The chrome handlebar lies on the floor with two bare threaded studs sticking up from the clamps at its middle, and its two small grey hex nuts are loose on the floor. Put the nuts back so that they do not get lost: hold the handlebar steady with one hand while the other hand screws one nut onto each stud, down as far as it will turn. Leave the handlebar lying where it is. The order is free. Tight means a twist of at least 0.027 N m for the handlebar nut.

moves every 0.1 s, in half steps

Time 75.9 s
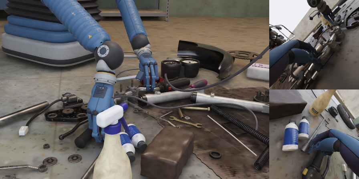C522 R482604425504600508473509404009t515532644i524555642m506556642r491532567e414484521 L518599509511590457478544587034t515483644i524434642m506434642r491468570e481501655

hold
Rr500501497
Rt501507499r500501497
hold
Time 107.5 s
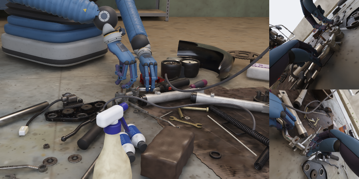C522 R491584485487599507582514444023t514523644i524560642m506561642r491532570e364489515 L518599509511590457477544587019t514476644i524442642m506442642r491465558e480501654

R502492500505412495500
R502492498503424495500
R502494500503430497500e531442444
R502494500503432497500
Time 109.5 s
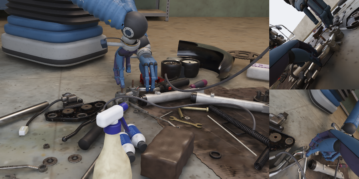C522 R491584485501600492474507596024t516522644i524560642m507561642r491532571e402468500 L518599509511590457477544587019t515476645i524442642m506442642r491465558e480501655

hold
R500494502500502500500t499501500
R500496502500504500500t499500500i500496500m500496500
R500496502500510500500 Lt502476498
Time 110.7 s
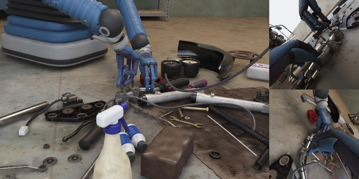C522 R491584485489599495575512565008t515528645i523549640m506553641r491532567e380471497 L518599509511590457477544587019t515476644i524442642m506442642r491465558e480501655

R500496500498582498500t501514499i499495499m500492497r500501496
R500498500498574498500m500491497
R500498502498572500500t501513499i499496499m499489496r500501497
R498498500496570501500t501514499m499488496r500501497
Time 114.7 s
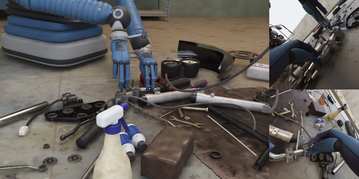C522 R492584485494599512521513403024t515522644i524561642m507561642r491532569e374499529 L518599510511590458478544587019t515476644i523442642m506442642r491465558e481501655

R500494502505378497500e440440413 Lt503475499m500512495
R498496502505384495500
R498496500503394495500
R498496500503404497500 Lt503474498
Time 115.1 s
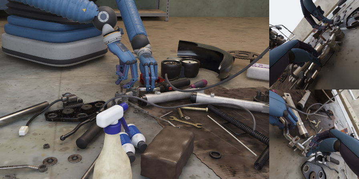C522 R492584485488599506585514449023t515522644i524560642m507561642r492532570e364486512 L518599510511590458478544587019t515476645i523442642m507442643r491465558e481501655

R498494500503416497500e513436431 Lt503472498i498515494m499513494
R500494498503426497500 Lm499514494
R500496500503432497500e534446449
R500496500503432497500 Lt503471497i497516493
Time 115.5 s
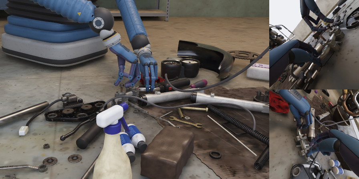C522 R492584485487599501599513501023t515522644i524560642m507561642r492532570e367473499 L518599509511590458477544587018t515475645i524442642m507442643r491465558e481501655

R498494498502432498500 Lt503469496m499515493
R498494500502432500500 Li497517493
R498496500504432499500
R500494502504424499500 Lt504470497i498516493m499514493
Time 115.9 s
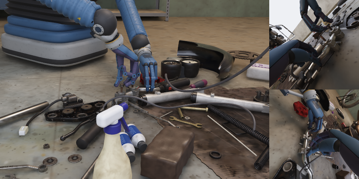C522 R491584485489599497586511549023t515522644i524561642m507561642r492532570e374469496 L518599509511590457478544587018t515475645i523442642m507442643r491465558e480501655

R498496502502416500500 Lt503472498m499514494
R500494500502408498500 Lt503474498i498515494m499513494
R498496502504396499500e591498514
R498496502502386500500 Lt503475498i497514494
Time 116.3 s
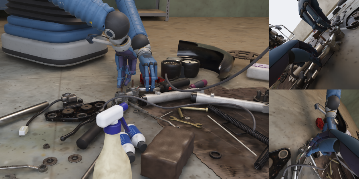C522 R491584485495600492533509594024t515522644i524561642m507561642r492532570e387469497 L518599509511590457477544587019t515475645i524442642m506442643r491465558e480501655

R500494500502380500500 Lm499512494
R498494500502394500500
R500494498500438502500
Rt500501500e533496509
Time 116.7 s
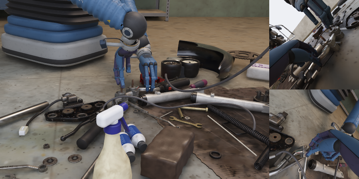C522 R491584485501600493474507596024t515522644i524561642m507561642r492532570e402467500 L518599509511590457478544587019t515476645i523442642m506442643r491465558e481501655

hold
L498496500
hold
R498496500500500500500 L500496500
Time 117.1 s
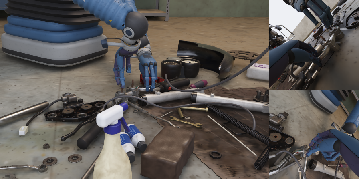C522 R492584485500600492473508596023t515522644i524561642m507561642r492532570e403467499 L518599509511590457478544587019t515475645i523442642m506442643r491465558e480501655

hold
hold
hold
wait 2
R502496498500502500500i500499500m500498500
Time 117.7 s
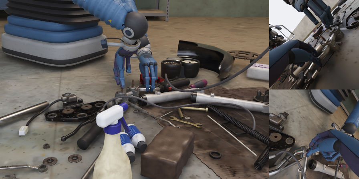C522 R492584484501600492473508596024t515522644i524561642m507561642r492532570e403467499 L518599509511590457478544587019t515476645i523442642m506442643r491465558e481501655

R501496494500504500500i500496500m500495500
R501494494500510500500i500495500m500495500
R502494498498518500500i500495500m500495500
R500496500498534500500i500495500m500495500
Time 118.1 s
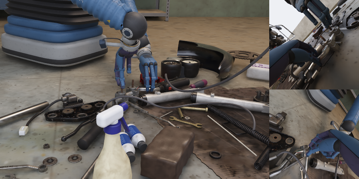C522 R492584483500600492481508598018t515523644i524556642m507555642r492532570e402467499 L518599509511590457478544587019t515475645i523442642m506442643r491465558e481501654

R500496500498554500500t500502500i499500500m500499499
R500496498498582500500t500508500i499498499m500497498r500500499e448512495
R502496500496604501500t500514500i499496498m499495497r500500496
R502494498496608501500t501517500i499494498m499493497 Lt502474498
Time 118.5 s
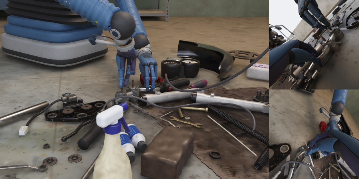C522 R492584483493599492536510593011t514527644i523554642m506553641r492532569e390469498 L518599509511590457478544587019t515475645i523441642m506442643r491465558e480500654

R500496500498604500500i499493497r500500496e424510492
R500496500498594500500t503514499i499492497m500492497r500501496
R500496500498582498500
R500496500498574498500r500501497
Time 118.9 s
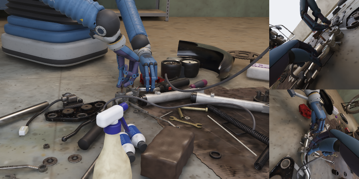C522 R492584483488599497587512548008t514529644i524553641m506551641r492533563e376469496 L518599509511590457478544587019t514475645i523441642m506442643r491465558e481501654

R500496500498570500500r500501497e467510507
R500496500498566500500
R500496502496564501500r500501497
R500496502496564501500
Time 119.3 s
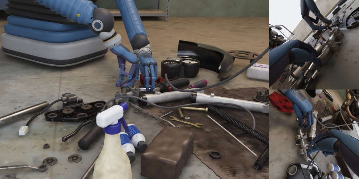C522 R492584483487599502599513501008t515529644i524553642m506551642r492534560e369471497 L518599509511590457478544587019t514475645i523441642m506442643r491465558e480501654

R500496500496568501500t502512500m500494497r499502498
R500496500496574501500t502514500m500493497
R498496500496578501500
R498496500496588501500
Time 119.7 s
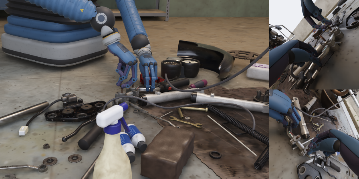C522 R492584483488599508585514450008t514529645i524553642m507551642r491536558e365480506 L518599509511590457478544587019t515475645i523441642m506442643r491465558e480501654

R500498500497602503500t503514499m499493496
R500498500495612503500e539570583
R498496500495616503500
R498496500495618505500e576552583
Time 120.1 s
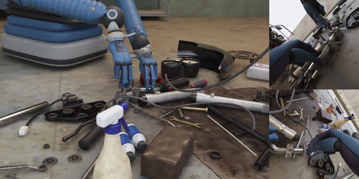C522 R492584483496599513524514404008t515529645i524553642m506551642r491536558e370494522 L518599509511590457478544587019t514475645i523441642m506442643r491465558e481501654

R498496500495620505500
R498496502495620505500e605532575
R498496502495620505500
R498496502495620507500e615508558
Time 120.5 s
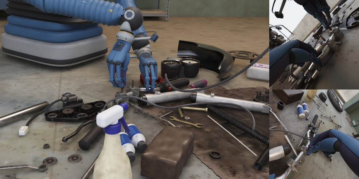C522 R492584483505599511441512421008t515528644i524552641m506550641r491536558e389502538 L518599509511590457478544587019t515475645i523441642m506442643r491465558e480501654

R498496502497620507500
R498496502497620507500
R498494502497620505500
R499496504497598505500e582476517
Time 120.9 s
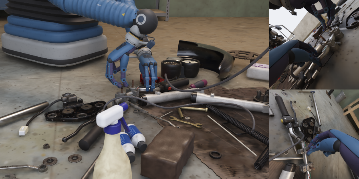C522 R492584483509600503401509496008t515528644i524552641m506550642r491536558e411500548 L518599509511590457478544587019t515475645i523441642m506442643r491465558e480501654

R499496504499550504500
Rt503513500i498494498m500496498
Rt503515499i498493497
R500494500500500500500t503516499m500495497
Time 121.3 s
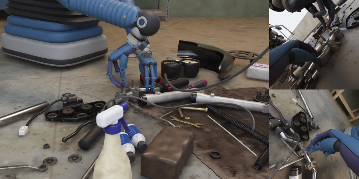C522 R492584483508600500402508519009t515528644i524552642m506550642r491536558e416499548 L518599509511590457478544587019t515475645i523441642m506442643r491465558e480501654

Ri498492497 Lt501474498
hold
hold
hold
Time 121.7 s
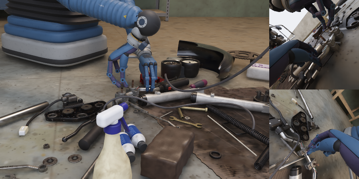C522 R492584483508600500402508519008t515528644i524552642m506550642r491536558e416499548 L518599509511590457478544587019t515475645i523441642m506442643r491465558e480501654

hold
R498496500500494500500t502514500i498493497
R498496500500488500500t501506500i499497499m500498499
R500496498502466500500t500499500i501500500m500501500
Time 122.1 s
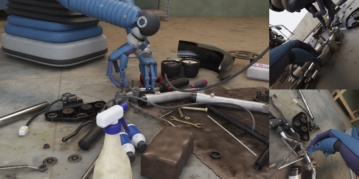C522 R492584483508600501402508516009t515528644i523552642m506550642r491536558e415499548 L518599509511590457478544587019t515475645i523441642m506442643r491465558e480501654

R500496498502442500500i500501500
R500496498502412498500t500499500m500501500
R500496498502390498500i499501500m500501500e414514464
R500496498503382497500t500498500i500502500m500502500
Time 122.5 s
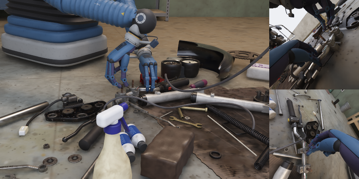C522 R492584483506600506410508458012t516525644i523554642m506552642r491536558e403501544 L518599509511590457478544587019t514475645i523441642m506442643r491465558e480501654

R502496500503380497500t499495500i500506500m500507500r500499502
R502496502503378497500t499495500m500508500r500498506e398488439
R500496502503378497500t499496500r501496508
R502494502505378495500t499500500i500502500r501497508e408466426
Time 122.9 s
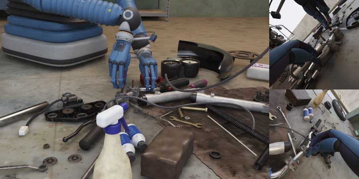C522 R492584483499599511475511404024t515520644i523559642m506560642r491533563e381499531 L518599509511590457477544587019t514475645i523441642m506442643r491465558e480501654

R503496503505378495500t500502500r500498506
R500494502505378495500r500500504e433446421
R500494502505382495500
R502492500505392495500
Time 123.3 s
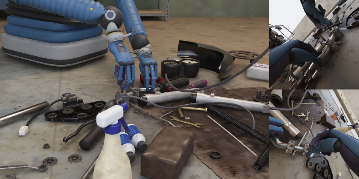C522 R492584483490599510559514421023t515522644i524561642m506560642r491532570e367488515 L518599509511590457477544587019t514475645i523441642m506442643r491465558e480501654

R500496502505400497500e492434426
R500494500503410495500
R500492498503424495500
R500494502503432497500 L498496502
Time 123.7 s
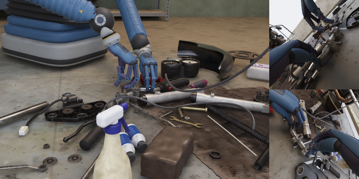C522 R492585484487599504596514474023t515522644i523561642m506560642r491532570e366476501 L518599509511590457477544587019t514475645i523441642m506442643r491465558e480501654

R502494500503434497500e537448455
R502492500503436497500
R502492500503436497500
R500494502504434499500
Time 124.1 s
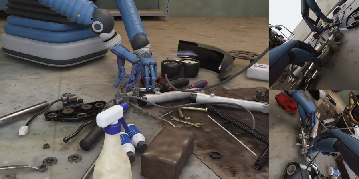C522 R491585483487599499597512521023t515522644i523561642m506560642r491532570e372467494 L518599509511590457477544587019t514475645i523441642m506442643r491465558e480501654

R500494502504434499500
R502492502503426497500
R500494502502416498500 L498496500
R500494500502406500500
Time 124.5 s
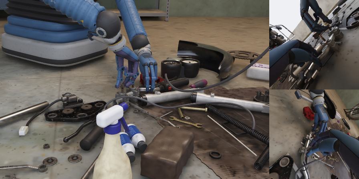C522 R492585483491599495572510569023t515522644i524561642m506560642r491532570e380468496 L518599509511590457477544587019t514475645i523441642m506442643r491465558e480501654

R500494502502394500500e594498516
R498496502502384498500
R498494498502380498500
R498494498502398502500e593490522 Lt500474498i498515494
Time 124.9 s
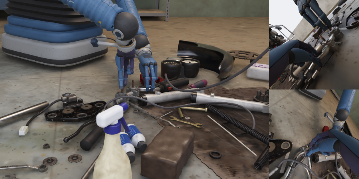C522 R492585484500600492498508600023t515522644i524561642m506560642r491532570e398467498 L518599509511590457477544587019t514475645i523441642m506442643r491465558e480501654

R500494500500444502500
hold
R498496498498498502500
hold
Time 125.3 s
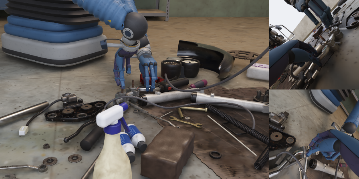C522 R492584483501600493473507596023t515522644i523561642m506560642r491532570e404466499 L518599509511590457477544587018t514475645i523441642m506442643r491465558e480501655

hold
R500496502500502500500t500503500i500498500m500498500
R500496502500504500500t500505500i500495500m500495500
R500496500498510500500t500501500i500496500
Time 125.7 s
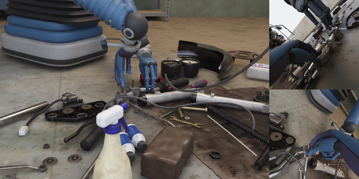C522 R492584483500600493475507596020t515523644i524558642m506558642r491532570e404466499 L518599509511590457477544587018t514475645i523441642m506442643r491465558e480501654

R500496500498518500500i500496500m500495500
R500496502498534500500t500499500i500496500m500495500
R500496502498554500500i500496500
R498498500498582500500t500503500i500501500m500500499e445512494
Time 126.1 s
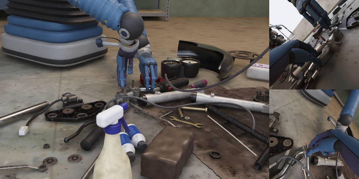C522 R492584483497600491500509600015t515523644i524553642m506552642r491532570e399467498 L518599509511590457477544587018t514475645i523441642m506442643r491465558e480501654

R500496500498604500500t500510500i499498499m500498498r500500498
R500494498496608501500t501516500i499496498m500495497r500500496
R500496498496604501500t501516500i499494498m500492497e426506492
R500496500498594500500i499495498m499490496r500501496
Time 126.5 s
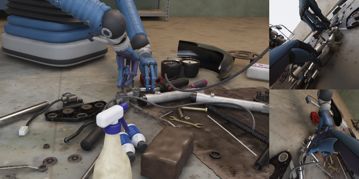C522 R492584483490599494568512572008t515529645i523550640m506554642r491532567e382468496 L518599509511590457477544587018t514475645i523441642m506442643r491465558e480501654

R500496500498584500500t501513499m499489495r500501496 L500496502
R500498500498578498500m499488495
R500496500498574498500t500512499r500501497e458524515
R498496498498570500500t499512499m500489495r500501497e461536527
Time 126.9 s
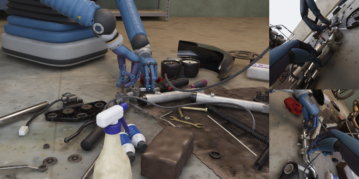C522 R492584484487599500597512522007t516530645i523550640m506554642r491533562e372469495 L518599509511590457477544587018t514475645i523441642m506442643r491465558e480501654

R498498498496568501500
R498496498496566501500r500501497 L500496500
R498498498496570501500
R498498498497576503500
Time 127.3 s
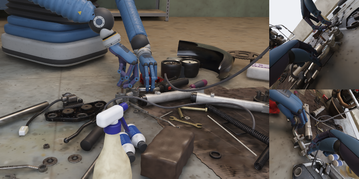C522 R492584484488599506595513473007t516530644i523550640m506554642r491534559e366476502 L518599509511590457477544587018t514475645i523441642m506442642r491465558e480501654

R496496499497580503500r500502499
R496498499495592503500 L500496502
R496498499495606503500
R496496499495614503500e546568586
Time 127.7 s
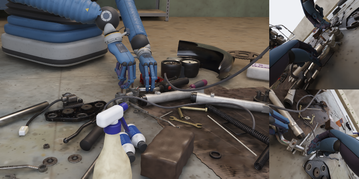C522 R492584484492599512557514419007t516530644i523550641m506554642r491536558e366490517 L518599509511590457477544587018t514475645i523441642m506442642r491465558e480501654

R496496499495618505500
R496496499493620506500t498511499e583548580
R494496501495622505500
R496496501495620505500
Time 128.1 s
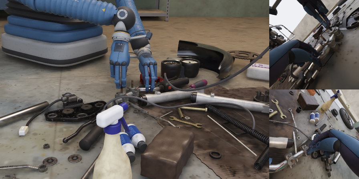C522 R492585483502599513474513404007t516530644i523550640m506553642r491536558e381500533 L518599509511590457477544587018t514475645i523441642m506442642r491465558e480501654

R497496503495620507500e612514563
R497496505495620507500
R497496505497620507500 L500496500t502474498m500513495
R497496505497618505500
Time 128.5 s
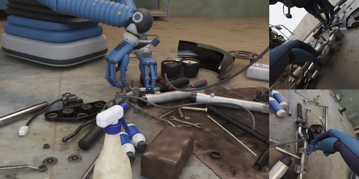C522 R492585483508599507409510460007t515529644i522549640m506553642r491536558e403502546 L518599509511590457477544587018t514475645i523441642m506442642r491465558e480501655

R499496506497618505500e600474525
R499496506499584504500
R501496506499536504500
hold
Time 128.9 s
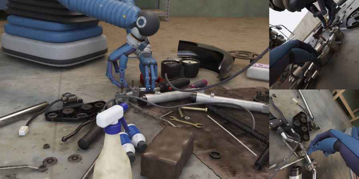C522 R492585483508600500402508519007t515529644i522549640m506553642r491536558e416499549 L518599509511590457477544587018t514475645i523441642m506442643r491465558e480501654

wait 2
Lt502475498m499512495
Rt498513499i500498499
Rt499507500i500499500m500494497 L498496498
R500496500502494500500t500501500i500499500m500499500
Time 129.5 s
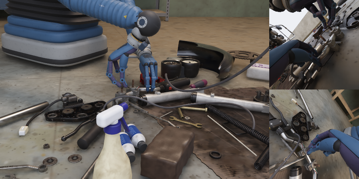C522 R492585483507600500402507519007t515529644i523549640m506553642r491536558e417499549 L518599510511590457477544587019t514475645i523441642m506442643r491465558e480501655

R500496500502478498500t500499500i500501500m500501500
R500496500502456498500
R500498500502430498500t499499500i500502500m500501500
R502498498502402498500t499499500m500501500
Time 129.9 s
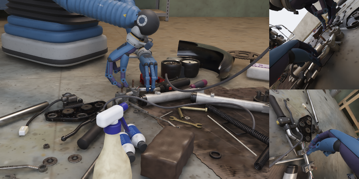C522 R492585483508600504401508490011t516527644i523551641m506554642r491536558e411500548 L518599509511590457478544587019t514475645i523441642m506442643r491465558e480501654

R500496498502384498500t499495500i499504500m500505500e407514459
R500496500503378497500t499494500i500507501m500506500r500497505
R500498500503376497500t499495500m500505500r500496508
R502496500503376495500t499498500i501504501r500496508e396486437
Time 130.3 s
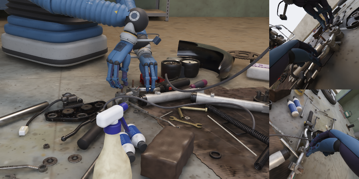C522 R492585483503599511443510419022t515522644i523558641m506560642r491533562e390502539 L518599509511590457477544587019t514475645i523441642m506442643r491465558e481501655

R500496502503378495500t500501500i501502501r500499507 L498496500
R500496502503378497500r500499505e409462424
R501496504503376497500
R500494502505376495500e436442416
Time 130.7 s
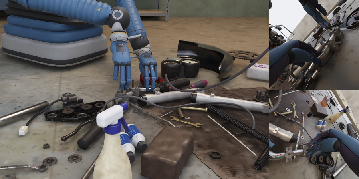C522 R492585483493599511527513405023t515522644i524560642m506561642r491531570e372495523 L518599509511590457477544587019t514475645i523441642m506442643r491465558e480501654

R498494502505382495500r500500501
R498494500503394495500
R498496502503402495500
R500494500503414497500e511436432
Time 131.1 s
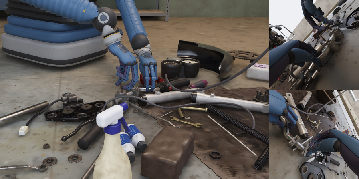C522 R492585484488599506587514453023t515522644i524560642m506561642r491531571e365482508 L518599509511590457477544587019t514475645i523441642m506442643r491465558e480501654

R498494500503426497500
R498496502503432497500e529444448
R498496500503434497500 Lt503476498
R498494498502434498500
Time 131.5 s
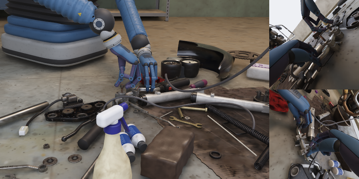C522 R492585483487599501599513502023t515522644i524560642m506561642r491531571e370470496 L518599509511590457477544587019t514475645i523441642m506442643r491465558e480501654

R497494503503434497500
R498494500503434497500
R498496500502430500500
R500496502502422500500 Lt503477499i498514495
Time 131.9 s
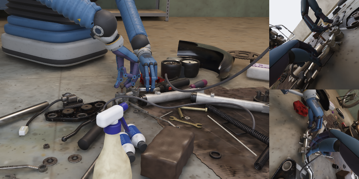C522 R492585483489599497586512549023t515522644i524560642m506561642r491531571e376469495 L518599509511590457477544587019t514475644i523441642m506442643r491465558e480501655

R500494502502414498500
R498496502502402498500e581502515 Lt502478499
R496496501502390500500
R498494500502382500500
